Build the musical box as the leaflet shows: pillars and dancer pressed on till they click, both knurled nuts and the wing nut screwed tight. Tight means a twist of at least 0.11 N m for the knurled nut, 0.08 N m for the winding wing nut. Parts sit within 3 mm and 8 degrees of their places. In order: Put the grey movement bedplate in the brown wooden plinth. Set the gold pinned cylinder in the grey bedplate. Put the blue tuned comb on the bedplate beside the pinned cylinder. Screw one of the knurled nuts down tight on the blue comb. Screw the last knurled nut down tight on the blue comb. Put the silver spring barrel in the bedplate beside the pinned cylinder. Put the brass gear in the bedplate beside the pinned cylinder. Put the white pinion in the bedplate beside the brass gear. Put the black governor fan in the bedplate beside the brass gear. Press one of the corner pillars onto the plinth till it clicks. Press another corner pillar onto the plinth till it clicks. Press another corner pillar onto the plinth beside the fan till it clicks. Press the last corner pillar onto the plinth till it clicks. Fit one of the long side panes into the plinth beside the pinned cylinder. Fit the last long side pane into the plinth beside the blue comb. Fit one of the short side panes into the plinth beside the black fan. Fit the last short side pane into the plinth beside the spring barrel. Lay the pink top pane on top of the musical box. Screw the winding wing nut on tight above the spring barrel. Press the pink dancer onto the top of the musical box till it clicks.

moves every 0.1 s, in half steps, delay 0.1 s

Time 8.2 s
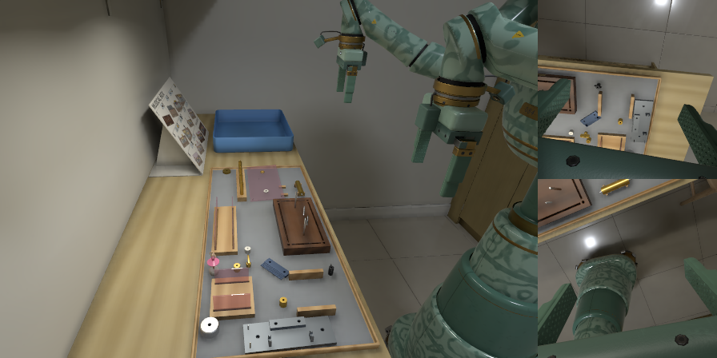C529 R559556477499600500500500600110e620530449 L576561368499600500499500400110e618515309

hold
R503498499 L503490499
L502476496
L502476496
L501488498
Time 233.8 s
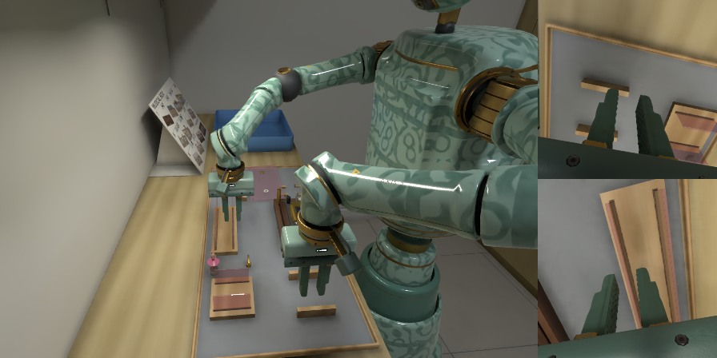C529 R484625418501600500401500488020e518550478 L527608344500600500401500488020e581532302

R500512500
hold
hold
R502498501500500500480
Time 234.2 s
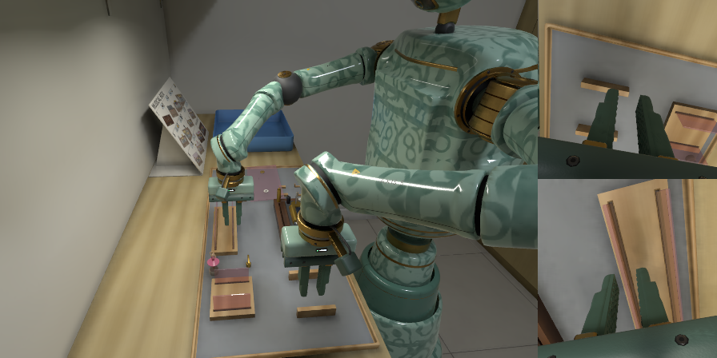C529 R484628417500600500401500488020e518552478 L527608344500600500401500488020e581532302

hold
hold
hold
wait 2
R500490500
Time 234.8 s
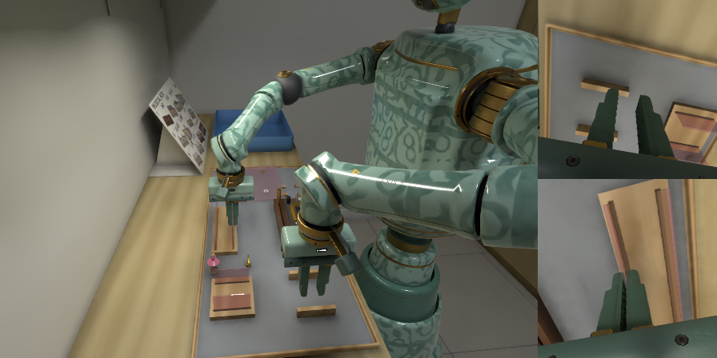C529 R484628417501600500401500488002e518552478 L527608344500600500401500488020e581532302

R500480500
R499468502
R499460502
R502446501
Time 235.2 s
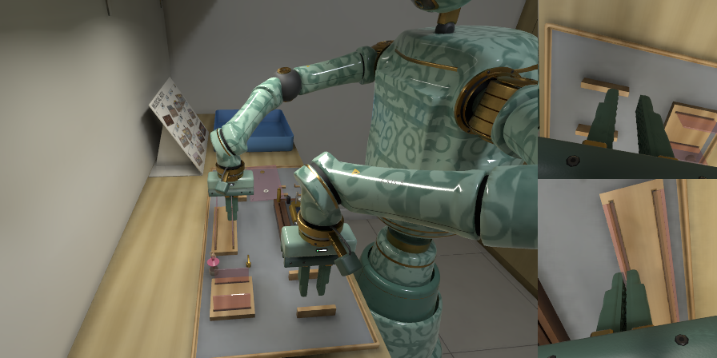C529 R483623418500600500401500488002e518550479 L527608344500600500401500488020e581532302

R504432500
R515418501
R534414504e491438527
R565440508e493444537
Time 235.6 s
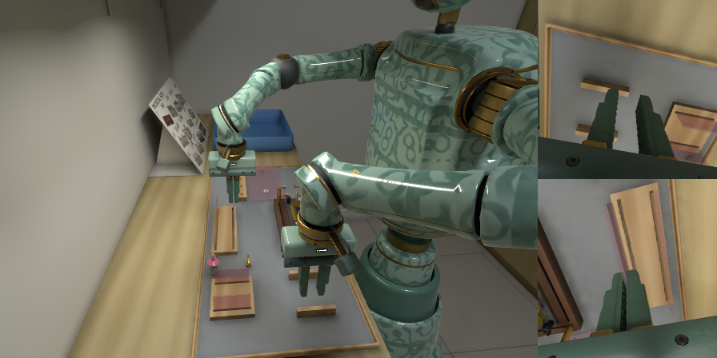C529 R486608418500600499401500488002e516542482 L526608344500600500401500488020e581532302

R595474511503498499500
R609494514
R607500513501500498500
R591514510
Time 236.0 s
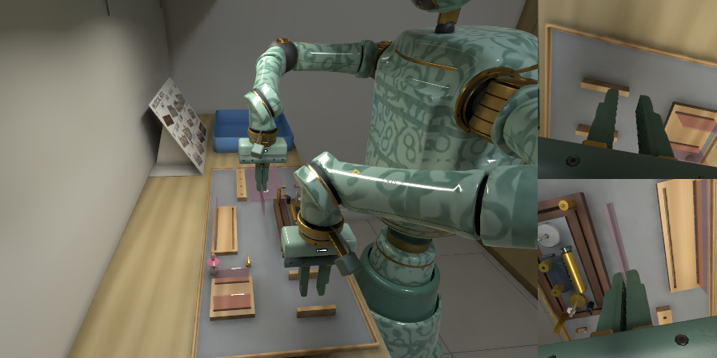C529 R505602420499600500401499488002e514532490 L527608344500600500401500488020e581532302

R570526508
R545532504
R519530503
R506518501
